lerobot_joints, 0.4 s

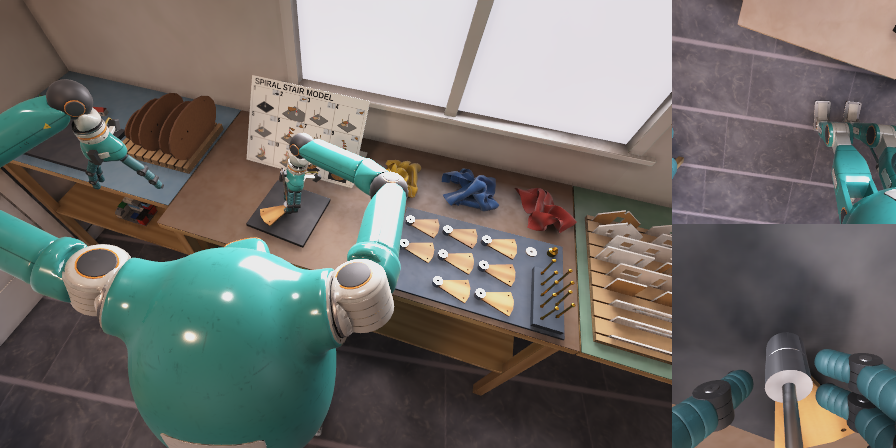R joints 81 32 -70 75 92 -76 -144, 496 -10 54, -12 25 -96, -94 -33 3, 37, tips 0 -27 145, 12 26 146, -12 27 146. L joints 89 100 -50 123 -63 102 -40, 321 331 326, 0 0 -100, 0 -100 0, 126, tips 0 75 145, 12 -74 147, -12 -74 147. Torso joints 477. Base. Camera -240 -209 992, 57 3 -82, 6 -100 0
{"right_j1.pos": 81.2, "right_j2.pos": 32.3, "right_j3.pos": -70.0, "right_j4.pos": 74.5, "right_j5.pos": 92.1, "right_j6.pos": -76.4, "right_j7.pos": -143.7, "right_grip.pos": 29, "right_thumb_x.pos": 0.0, "right_thumb_y.pos": -27.4, "right_thumb_z.pos": 145.2, "right_index_x.pos": 11.5, "right_index_y.pos": 26.5, "right_index_z.pos": 146.2, "right_middle_x.pos": -11.5, "right_middle_y.pos": 26.9, "right_middle_z.pos": 146.3, "left_j1.pos": 88.6, "left_j2.pos": 99.8, "left_j3.pos": -50.3, "left_j4.pos": 123.2, "left_j5.pos": -62.7, "left_j6.pos": 102.3, "left_j7.pos": -39.9, "left_grip.pos": 100, "left_thumb_x.pos": 0.0, "left_thumb_y.pos": 75.1, "left_thumb_z.pos": 145.4, "left_index_x.pos": 11.5, "left_index_y.pos": -74.0, "left_index_z.pos": 146.6, "left_middle_x.pos": -11.5, "left_middle_y.pos": -74.0, "left_middle_z.pos": 146.6, "t1.pos": 476.6, "forward.pos": 0.0, "left.pos": 0.0, "turn_left.pos": 0.0}

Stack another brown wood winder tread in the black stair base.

{"right_j1.pos": 83.0, "right_j2.pos": 33.8, "right_j3.pos": -68.5, "right_j4.pos": 76.3, "right_j5.pos": 93.5, "right_j6.pos": -78.9, "right_j7.pos": -142.6, "right_grip.pos": 23, "right_thumb_x.pos": 0.0, "right_thumb_y.pos": -23.8, "right_thumb_z.pos": 144.7, "right_index_x.pos": 11.5, "right_index_y.pos": 23.4, "right_index_z.pos": 146.1, "right_middle_x.pos": -11.5, "right_middle_y.pos": 23.6, "right_middle_z.pos": 145.9, "left_j1.pos": 88.6, "left_j2.pos": 99.8, "left_j3.pos": -50.3, "left_j4.pos": 123.2, "left_j5.pos": -62.7, "left_j6.pos": 102.2, "left_j7.pos": -39.9, "left_grip.pos": 100, "left_thumb_x.pos": 0.0, "left_thumb_y.pos": 75.1, "left_thumb_z.pos": 145.4, "left_index_x.pos": 11.5, "left_index_y.pos": -74.0, "left_index_z.pos": 146.6, "left_middle_x.pos": -11.5, "left_middle_y.pos": -74.0, "left_middle_z.pos": 146.6, "t1.pos": 476.6, "forward.pos": 0.0, "left.pos": 0.0, "turn_left.pos": 0.0}
